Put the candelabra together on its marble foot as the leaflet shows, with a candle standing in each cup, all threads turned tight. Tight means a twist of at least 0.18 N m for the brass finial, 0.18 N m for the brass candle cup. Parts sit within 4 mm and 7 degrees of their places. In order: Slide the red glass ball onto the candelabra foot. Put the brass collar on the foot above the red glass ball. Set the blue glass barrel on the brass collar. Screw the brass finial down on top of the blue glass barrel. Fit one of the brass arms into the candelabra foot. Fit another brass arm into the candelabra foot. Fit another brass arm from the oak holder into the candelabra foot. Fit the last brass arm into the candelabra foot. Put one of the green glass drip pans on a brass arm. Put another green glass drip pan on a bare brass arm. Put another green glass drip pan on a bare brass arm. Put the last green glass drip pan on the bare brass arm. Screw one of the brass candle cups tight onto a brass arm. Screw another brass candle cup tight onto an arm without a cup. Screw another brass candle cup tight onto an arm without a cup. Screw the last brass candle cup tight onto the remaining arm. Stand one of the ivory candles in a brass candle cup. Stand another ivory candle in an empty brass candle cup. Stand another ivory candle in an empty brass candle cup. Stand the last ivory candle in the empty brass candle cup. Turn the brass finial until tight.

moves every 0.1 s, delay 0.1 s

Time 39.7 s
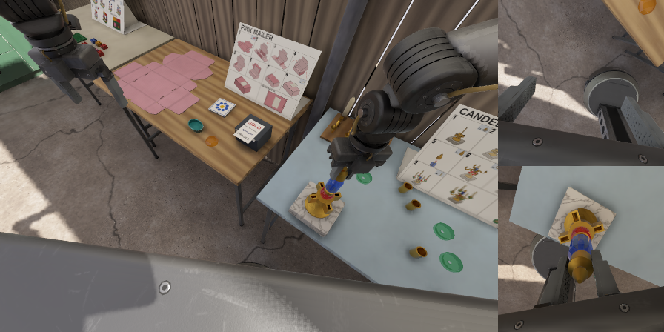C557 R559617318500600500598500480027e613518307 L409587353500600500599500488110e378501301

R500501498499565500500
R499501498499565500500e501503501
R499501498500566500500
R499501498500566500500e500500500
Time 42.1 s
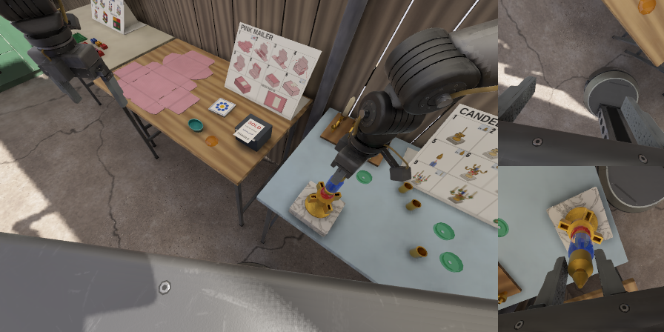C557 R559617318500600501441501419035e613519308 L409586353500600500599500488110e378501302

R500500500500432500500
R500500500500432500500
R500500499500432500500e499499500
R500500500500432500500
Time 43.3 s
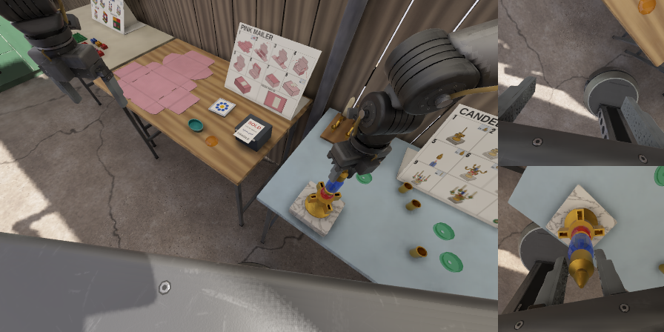C557 R559617318500600500589500546035e612518308 L409587353500600500599500488110e378501302

R500500500500432500500
R500500500500431500500
R500500500500432500500e499499500
R500500500500432500500
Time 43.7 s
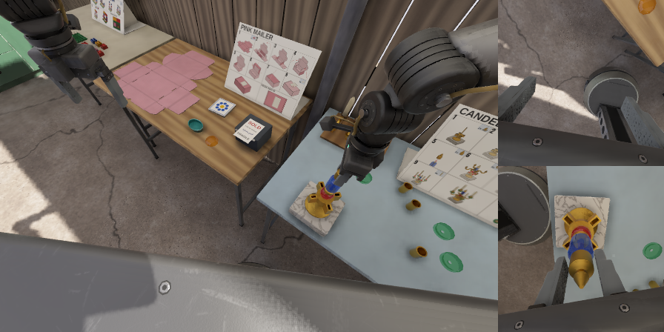C557 R559617318500600500519500598035e612518308 L409587353500600500599500488110e378501302

R500500500500436500465
R500500500500457500500
hold
R500500500500496500500
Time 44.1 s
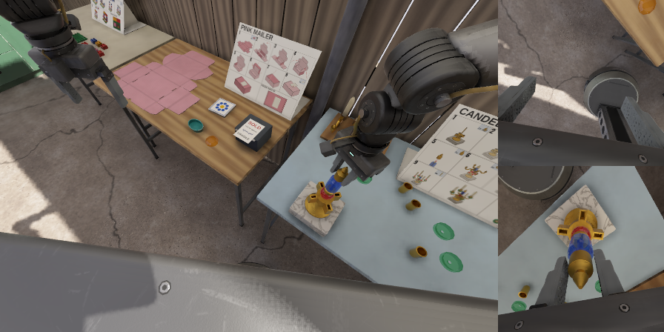C557 R559617318500600500450500587028e612519308 L409587353500600500599500488110e378501302

R500500500500504500500
R500500500500525500500e499497499
R500500500500549500500
R500500500500564500500
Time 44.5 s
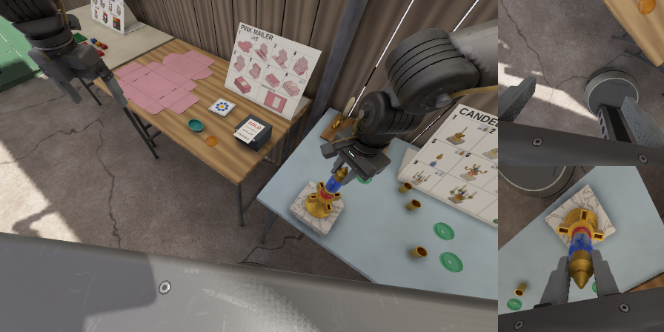C557 R559617318500600500467500594027e612518308 L409586353500600500599500488110e378501302

R500500500500567500500e500500500
R500500500500568500500
R500500500500568500500
R500500500500569500500e500500500
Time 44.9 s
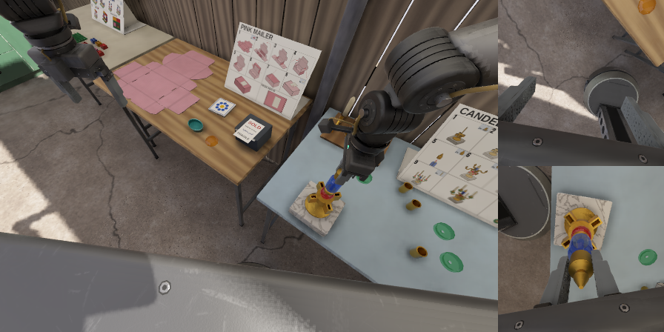C557 R559617318500600500551500586027e612518308 L409586353500600500599500488110e378501302

R500500499500568500500
R500500499500569500500
R500500499500568500500e500500500
R500500499500568500500
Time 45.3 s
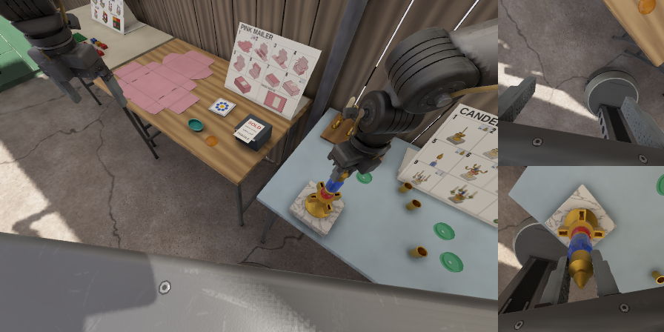C557 R559617318500600500599500513027e612518308 L409586353500600500599500488110e378501301

R500500499500568500500
R499500499500569500500e501499500
R499500499500568500500
R499500499500568500500
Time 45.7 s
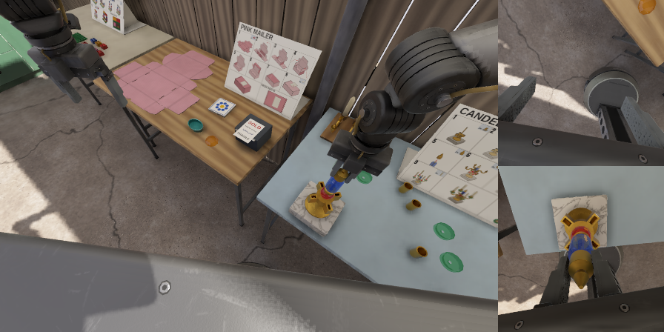C557 R559617318500600500572500431027e612518308 L409586353500600500599500488110e377501301

R499500499500568500500e500500500
R499500500500568500500
R499500500500569500500
R499500500500568500500e500500501
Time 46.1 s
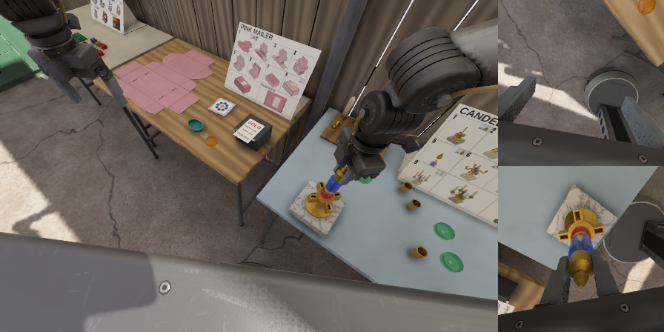C557 R559617318500600500491500400027e612519308 L409586353500600500599500488110e377501302

R499500500500568500500
R499500500500568500500
R499500500500564500500e500500500
R499500500500544500500
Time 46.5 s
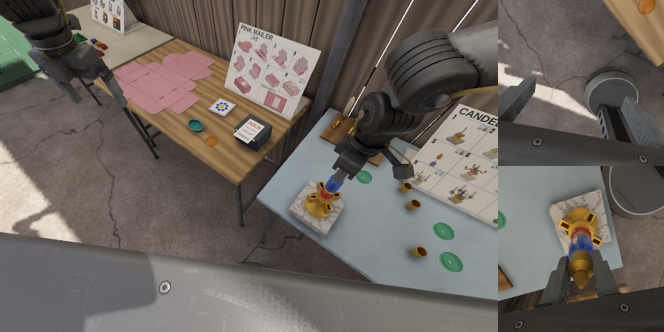C557 R559617318500600500417500444027e613519308 L409587353500600500599500488110e377501302

R499500501500520500500
hold
hold
R499500501500500500510
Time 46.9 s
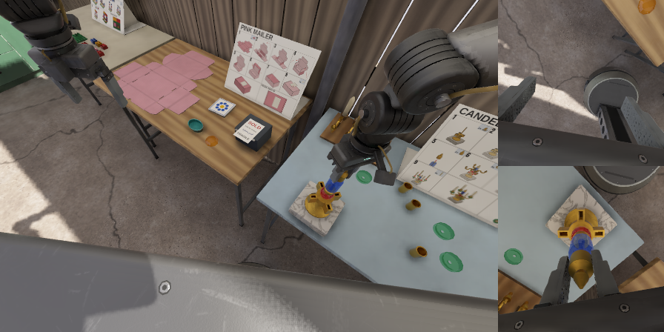C557 R559617318500600500405500470027e612519308 L409586353500600500599500488110e377501302

R499500501500500500508
hold
R500500500500499500500
R501500500500495500500
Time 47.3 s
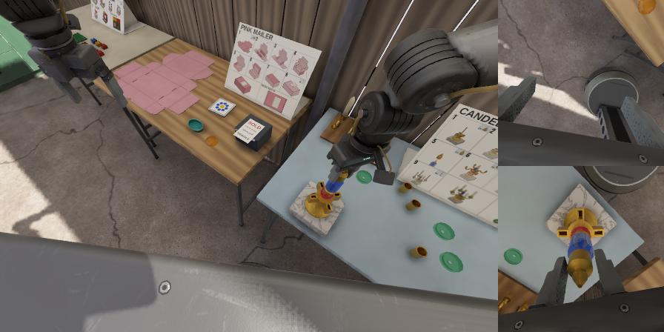C557 R559617318500600500405500470035e612519308 L409587353500600500599500488110e378501301

R501500499500475500500
R500500500500452500500
R500500500500436500500e499499500
R500500500500433500500
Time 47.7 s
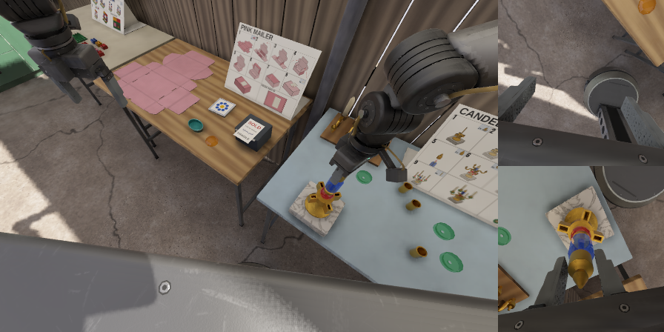C557 R559617318500600500432500427035e612519308 L409586353500600500599500488110e377501302

R500499500500431500500
R500500499500431500500e499499500
R500500500500431500500
R500500500500432500500
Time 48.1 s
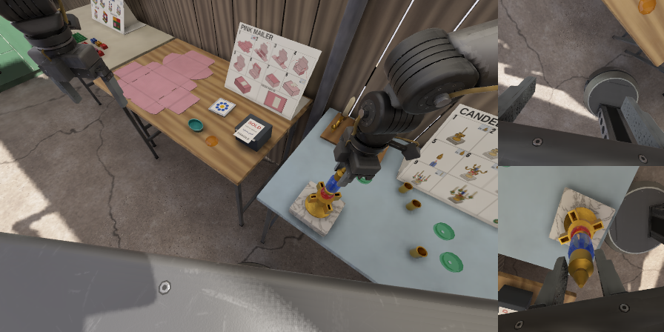C557 R559617318500600500515500401035e612519308 L409586353500600500599500488110e378501302

R500500500500432500500e500499500
R500500500500432500500
R500500500501433500500
R500500499500432500500e500500500
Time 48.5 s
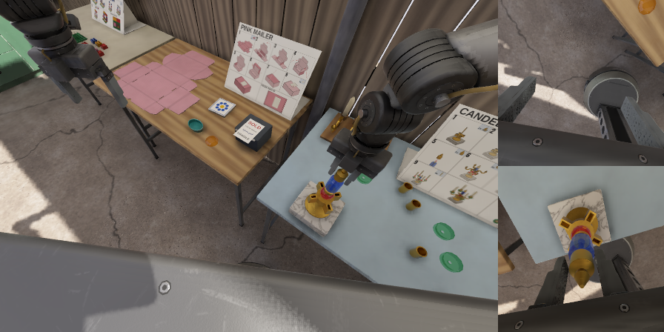C557 R559617318500600500586500450035e612519308 L409586353500600500599500488110e378501302

R500500500500432500500
R500499500500431500500e499497499
R500500500500432500500
R501500500500432500500
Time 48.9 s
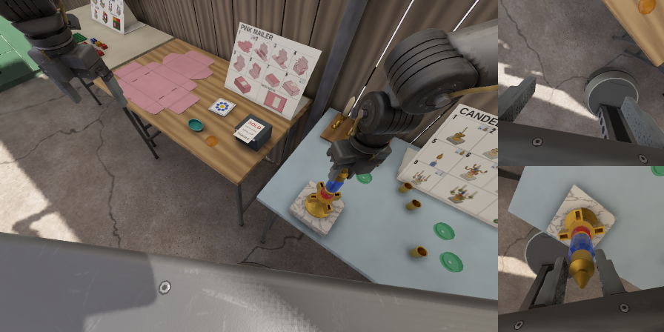C557 R559617318500600500593500537035e612518308 L409586353500600500599500488110e378501302

R501500500500432500500e500498499
R500500500500433500500
R500500500500432500500
R499500499500432500500
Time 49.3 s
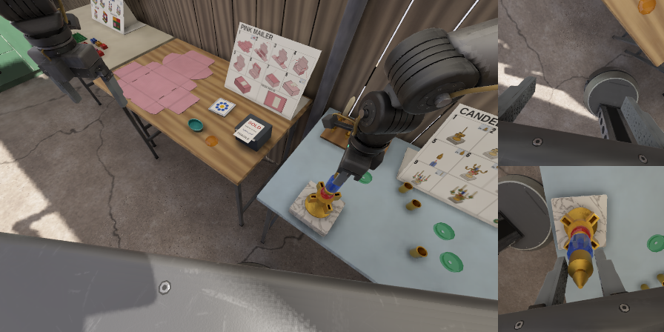C557 R559617318500600500530500595035e612518308 L409586353500600500599500488110e378501302

R500500500500432500500e500499500
R500500500500436500465
R501500500500457500500
R500500499500480500500
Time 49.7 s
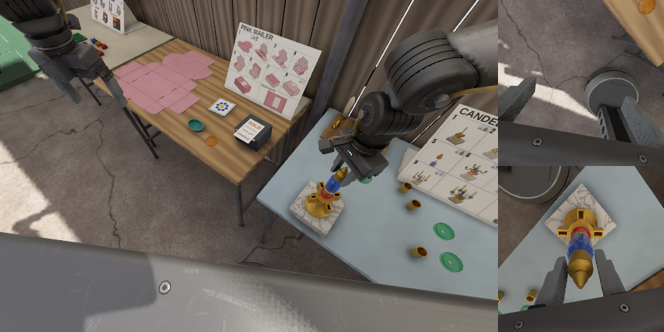C557 R559617318500600500453500588028e612518308 L409586353500600500599500488110e378501302

hold
R500500500500504500500
R500500500500525500500
R500500500500549500500e499499500
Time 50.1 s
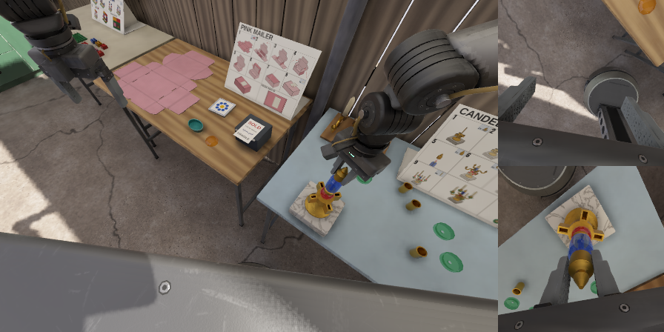C557 R559617318500600500458500591027e612518308 L409587353500600500599500488110e378501302

R500500500500564500500
R500500500500567500500
R500500500500567500500e500500500
R500500500500568500500
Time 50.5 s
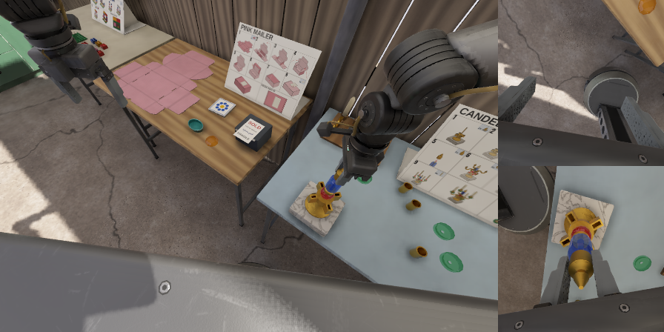C557 R559617318500600500541500591027e612519308 L409586353500600500599500488110e377501302

R500500500500568500500
R500500500500568500500e500500500
R500500499500568500500
R500500499500569500500
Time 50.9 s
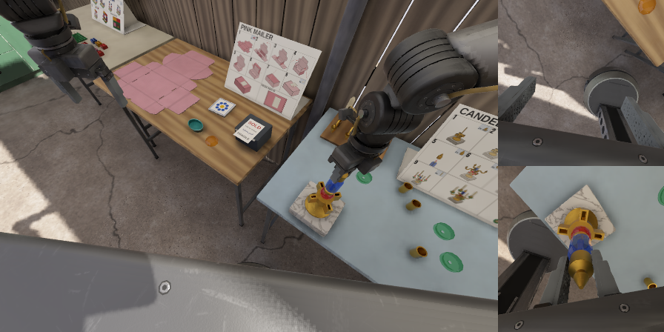C557 R559617318500600500597500524027e612518308 L409586353500600500599500488110e377501302

R500500499500568500500e500500500
R500500499500568500500
R499500499500568500500
R499500499500568500500e500500500
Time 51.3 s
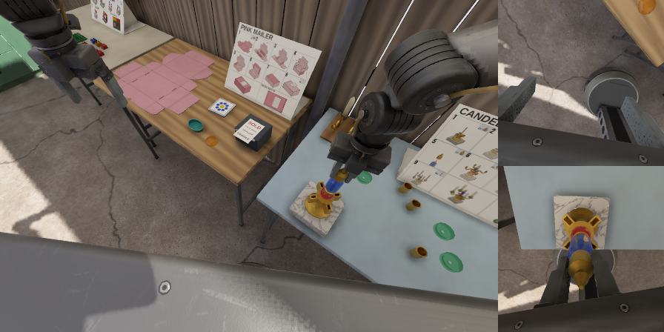C557 R559617318500600500580500440027e612519308 L409586353500600500599500488110e377501302

R499500499500568500500
R499500500500568500500
R499500500500569500500e500500500
R499500500500568500500
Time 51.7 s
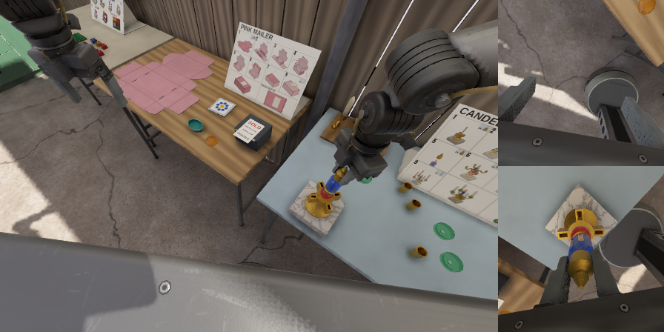C557 R559617318500600500503500400027e612519308 L409586353500600500599500488110e377501302

R499500500500568500500
R499500500500569500500e499500501
R499500500500568500500
R499500500500565500500
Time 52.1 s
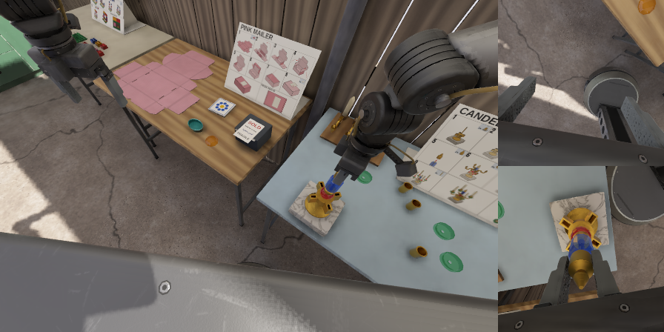C557 R559617318500600500424500435027e612519308 L409586353500600500599500488110e377501302

R499500500500544500500
hold
R499500501500504500500
hold
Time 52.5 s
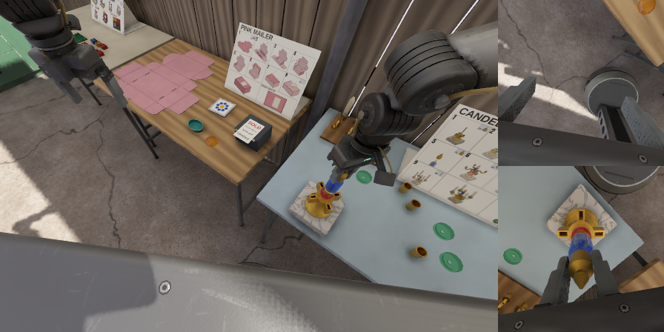C557 R559617318500600500405500469027e613520308 L409587353500600500599500488110e377501302

hold
R499500501500500500510
R499500501500500500508
hold
hold
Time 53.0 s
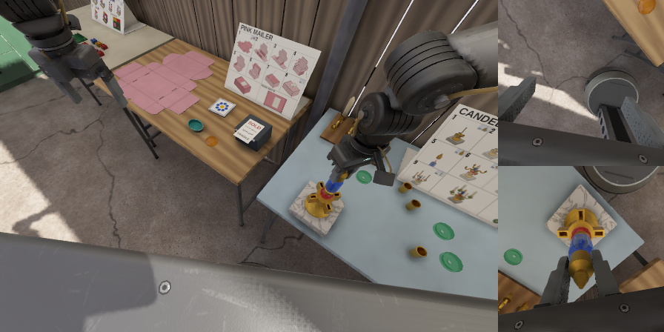C557 R559617318500600500405500470035e613520308 L409587353500600500599500488110e377501302

hold
hold
R501499499500487500500
R501500499500464500500e499496499
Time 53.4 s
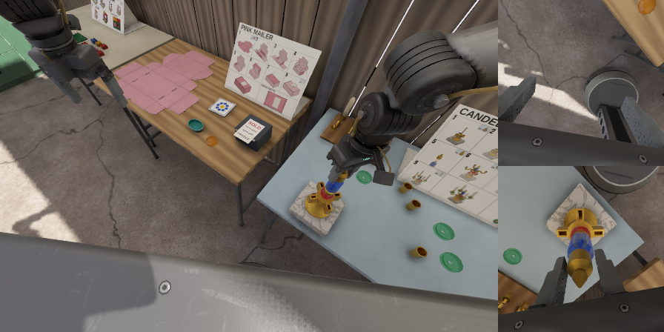C557 R559617318500600500406500466035e613520308 L409587353500600500599500488110e377501302

R500500500500445500500
R500500500500436500500
R500499500500435500500
R501500500500435500500e499498499
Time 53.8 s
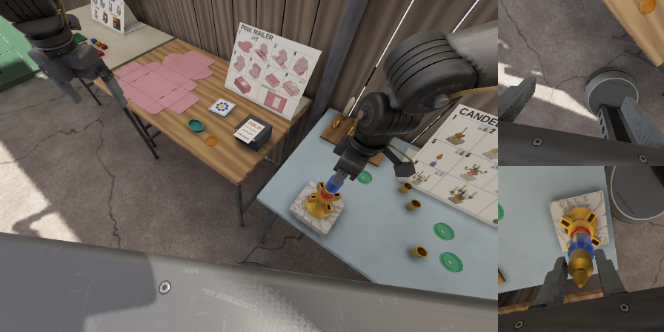C557 R559617318500600500456500410035e613520308 L409587353500600500599500488110e378501302

R500500500500435500500
R500500500501435500500
R500500499500435500500
R500500499500435500500e499499500
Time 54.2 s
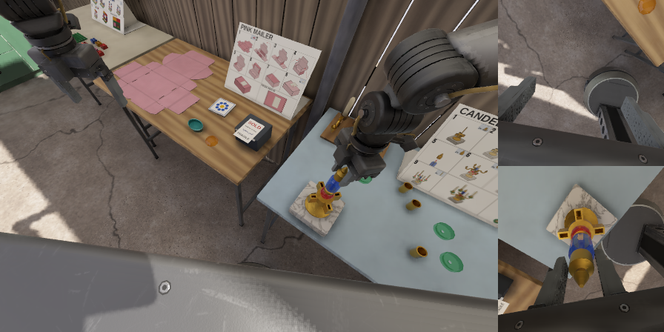C557 R559617318500600500540500408035e613519308 L409586353500600500599500488110e378501302

R500500500500436500500
R500499500500435500500
R500500500500435500500e499499500
R500500500500435500500
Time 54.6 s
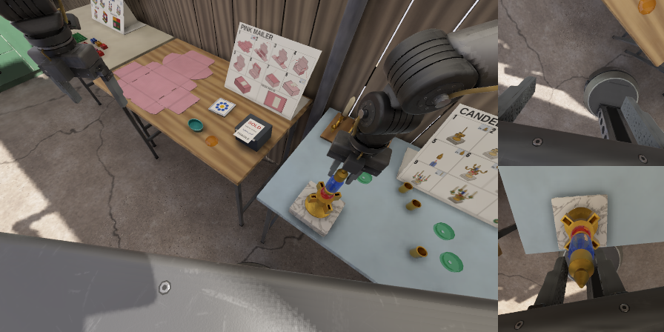C557 R559617318500600500595500470035e612519308 L409586353500600500599500488110e378501302

R500500500500435500500
R500500500500435500500e500499500
R500500500500436500500
R500500500500435500500
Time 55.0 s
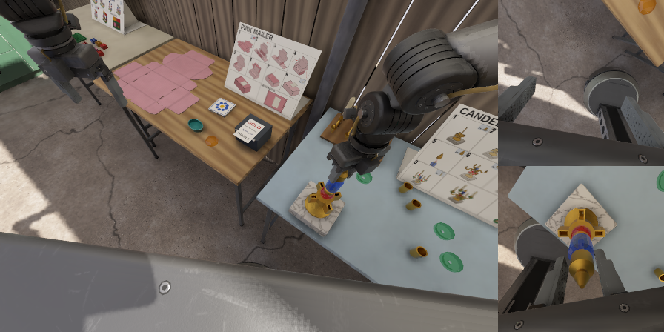C557 R559617318500600500586500551035e612518308 L409586353500600500599500488110e378501302

R500500499500435500500e501500500
R501500500500435500500
R501500500500435500500e500498499
R500500500500435500500
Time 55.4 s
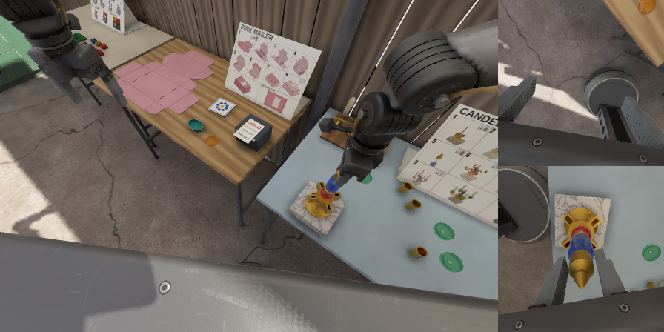C557 R559617318500600500517500599035e612519308 L409586353500600500599500488110e378501302

R500500500500435500500
R500499500500435500500e500499500
R500500500500436500500
R500500500500436500500
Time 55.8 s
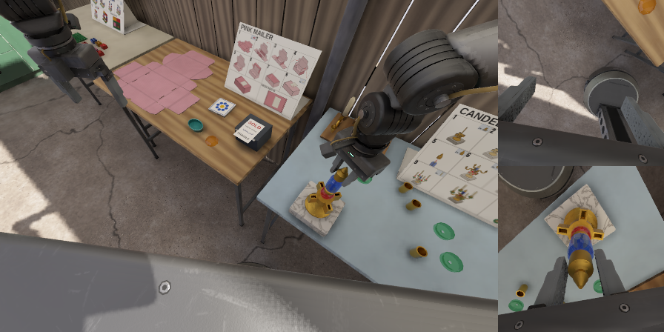C557 R559617318500600500437500578035e612518308 L409587353500600500599500488110e378501302

R500501499500448500465e499498499
R500500500500471500500
hold
hold
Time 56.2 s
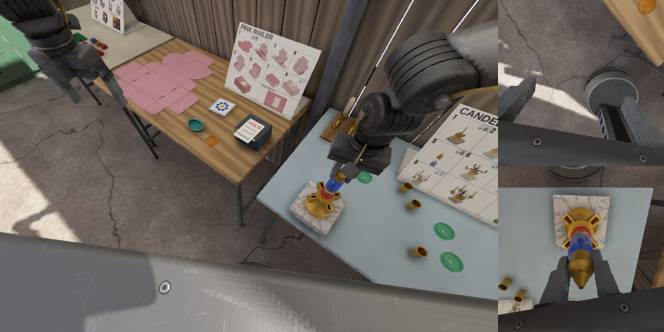C557 R559617318500600500409500541028e612518308 L409586353500600500599500488110e378501302

hold
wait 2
R500499500500524500500
R500499500500547500500
R500499500500563500500
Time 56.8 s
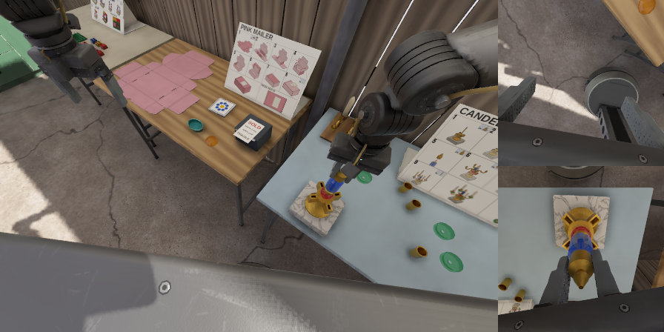C557 R559617318500600500417500556027e612518308 L409586353500600500599500488110e377501302

R500499500500564500500e500500500
R499499500500565500500
R499499500500565500500
R499499500500565500500e500499500
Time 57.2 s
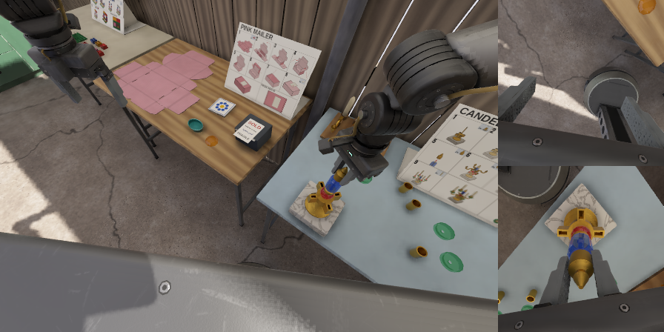C557 R559617318500600500487500599027e612519308 L409586353500600500599500488110e377501302

R499499500500564500500
R499499500500564500500
R499499500500565500500e500499500
R499499500500565500500
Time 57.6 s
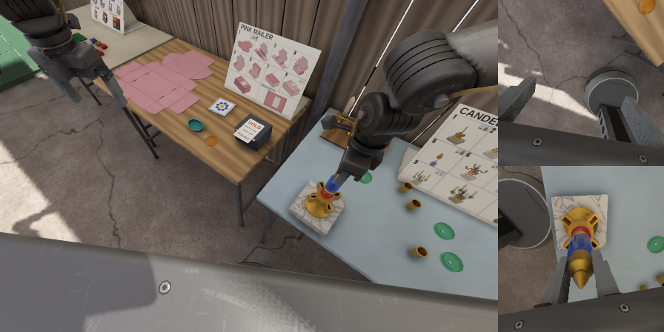C557 R559617318500600500566500575027e612519308 L409586353500600500599500488110e377501302

R499499500501566500500
R500499500501565500500e501500499
R500499500501564500500
R500499500500565500500e500498499
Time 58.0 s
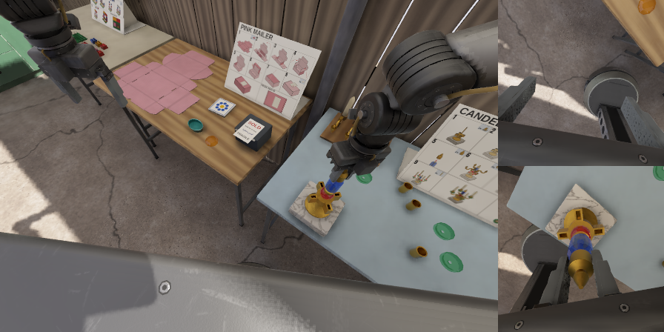C557 R559617318500600500600500499027e612519308 L409586353500600500599500488110e377501301

R500499500500565500500
R500499500500565500500
R500499500500565500500e500499500
R500499500500565500500
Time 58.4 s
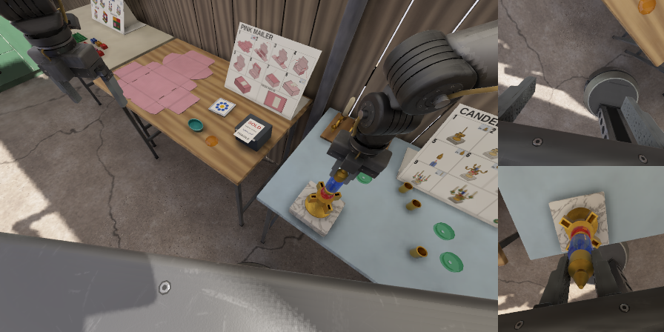C557 R559617318500600500565500424027e612519308 L409586353500600500599500488110e378501302

R500499500500565500500
R500499500500565500500e500499499
R500499500500565500500
R500499500500566500500
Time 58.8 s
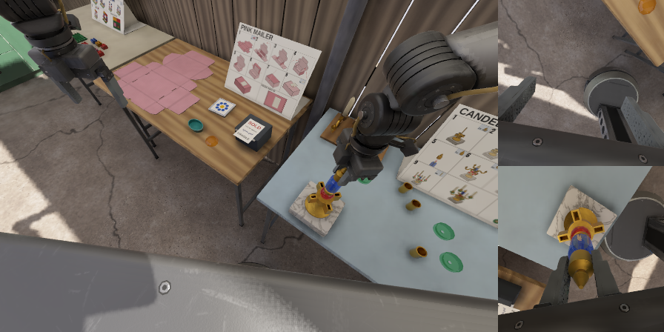C557 R559618318500600500486500401027e612519308 L409586353500600500599500488110e377501302

R500499500500565500500
R500499500500564500500e499499500
R500499500500561500500
R500499500500542500500
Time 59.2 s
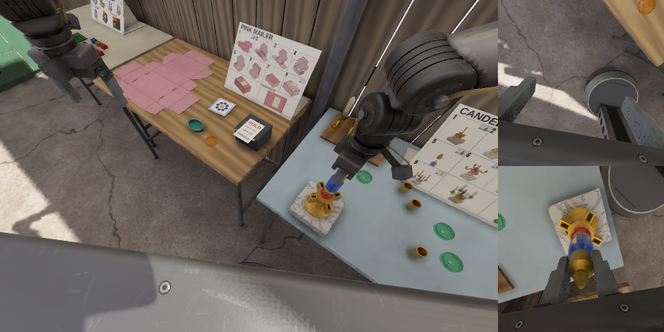C557 R559618318500600500416500445027e612519308 L409586353500600500599500488110e377501302

R500499500500519500500
hold
hold
hold
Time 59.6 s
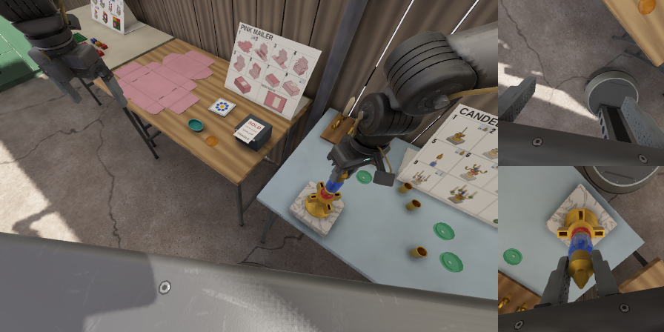C557 R559618318500600500405500469027e613520308 L409586353500600500599500488110e378501302

hold
hold
R499498500
hold
hold
R499498500500500500512
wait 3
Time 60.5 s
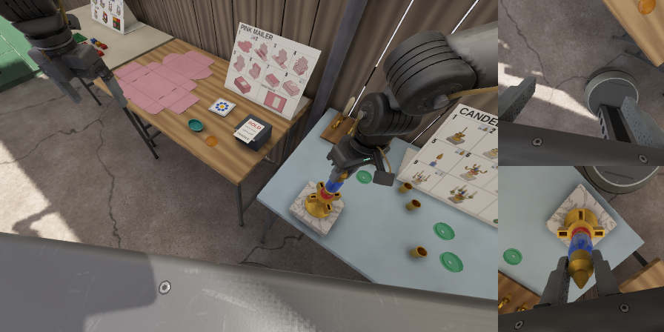C557 R559617318500600500405500469040e612519308 L409586353500600500599500488110e377501302

R501497499
R501490500
R501482500
R500476500
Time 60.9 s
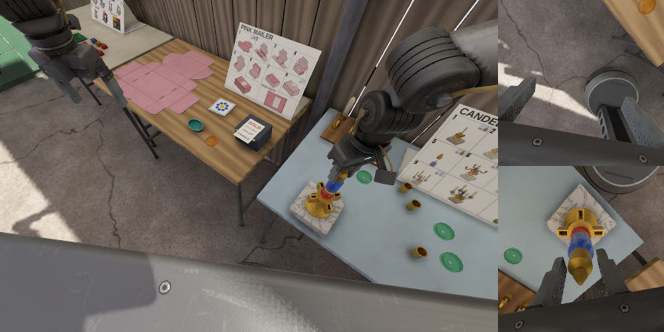C557 R559615318500600500405500469039e613517307 L409587353500600500599500488110e377501301

R501467500501498500500e503475484
R504457504503495501500e508469476
R515457513505493501491
R530468526506493502500
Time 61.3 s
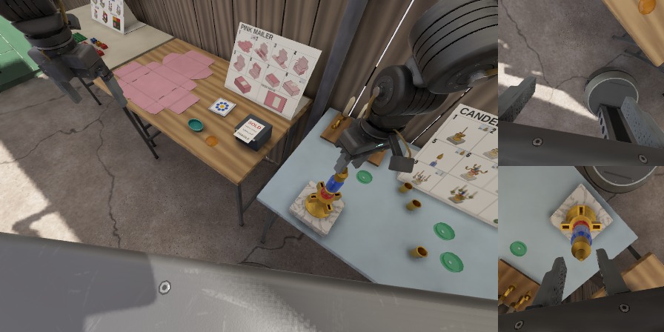C557 R560601319499600503406500465039e616507298 L409586353500600500599500488110e378501301

R543490536506494502500
R548512541506496503500
R548529541506499503500e529529491
R546537540506502502500
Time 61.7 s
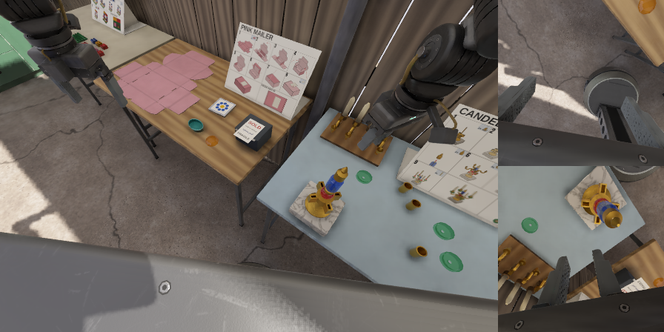C557 R575599332495599510409500459030e629513292 L409586353500600500599500488110e377501302

R545539539506506502500
R544540538507510502500
R545541538507515502500
R546541538507520501500
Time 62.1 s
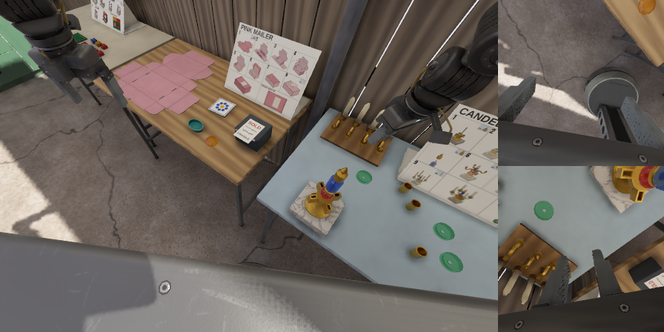C557 R593613347493598518406499467030e636526291 L409587353500600500599500488110e378501302

R546541538507524500500e505529505
R546540538508528500500
R545539538508531499500e500535509
R545538537507534499500e495539514
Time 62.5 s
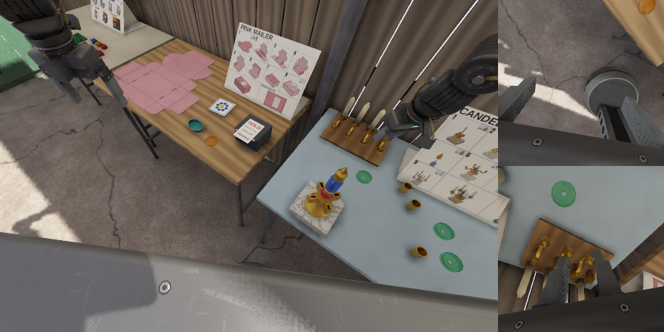C557 R610628362499596528400500498030e637538294 L409586353500600500599500488110e377501302

R545539535507536498500e489538518
R543538534507537498500e482532522
R537532530506533498500e480530522
R528524524505526498500e481529518
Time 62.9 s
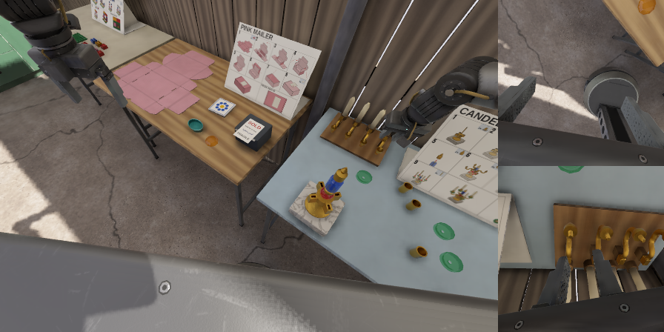C557 R627642375515594532410500543030e631551301 L409586353500600500599500488110e377501301

R517515514503517498500e488524510
Re493512506
R501502501501503499500
hold
